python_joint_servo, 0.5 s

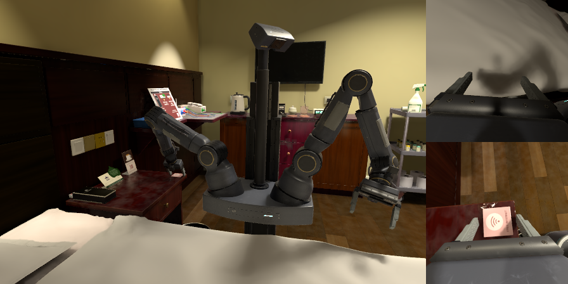R joints 102 44 -37 92 26 16 41, -329 -558 6, -54 0 -84, 0 100 0, 85. L joints 83 6 -1 132 58 58 45, 246 400 133, 72 -29 -63, -16 -95 26, 110. Torso joints 268. Base. Camera 1157 125 559, -94 -28 -21, -28 96 -1
right.servo_j([1.777, 0.769, -0.648, 1.614, 0.454, 0.285, 0.710])
right.gripper.move(0.085)
left.servo_j([1.440, 0.103, -0.024, 2.304, 1.012, 1.016, 0.789])
left.gripper.move(0.110)
torso.move(0.268)
base.move(0.000, 0.000, 0.000)

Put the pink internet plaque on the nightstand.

right.servo_j([1.692, 0.681, -0.726, 1.678, 0.423, 0.326, 0.730])
